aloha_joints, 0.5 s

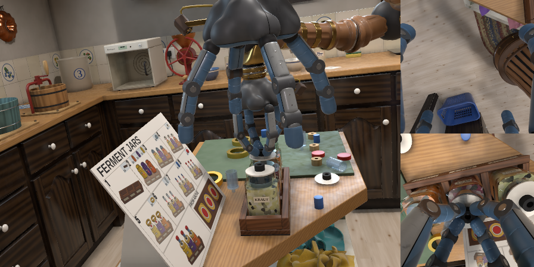R joints -2 4 -2 95 1 -99 -2, 566 -201 159, -1 2 -100, 99 11 -1, 18, tips 0 -17 179, 19 0 179, 0 20 179, -19 0 179. L joints -12 27 10 89 -5 -116 90, 711 192 345, 0 0 -100, 0 -100 0, 195, tips 0 110 179, 110 0 179, 0 -110 179, -110 0 179. Torso joints 690. Base. Camera 912 736 491, -19 -94 -26, -96 24 -14
[-0.207, 0.474, 0.180, 1.554, -0.092, -2.018, 1.578, 1.00, 0.000, 0.110, 0.179, 0.110, 0.000, 0.179, 0.000, -0.110, 0.179, -0.110, 0.000, 0.179, -0.032, 0.065, -0.044, 1.654, 0.021, -1.722, -0.034, 0.09, 0.000, -0.017, 0.179, 0.019, 0.000, 0.179, 0.000, 0.020, 0.179, -0.019, 0.000, 0.179, 0.690, 0.000, 0.000, 0.000]

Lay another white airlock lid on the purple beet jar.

[-0.207, 0.474, 0.180, 1.553, -0.092, -2.017, 1.578, 1.00, 0.000, 0.110, 0.179, 0.110, 0.000, 0.179, 0.000, -0.110, 0.179, -0.110, 0.000, 0.179, -0.032, 0.065, -0.044, 1.653, 0.020, -1.719, -0.034, 0.11, 0.000, -0.020, 0.179, 0.022, 0.000, 0.179, 0.000, 0.023, 0.179, -0.022, 0.000, 0.179, 0.690, 0.000, 0.000, 0.000]
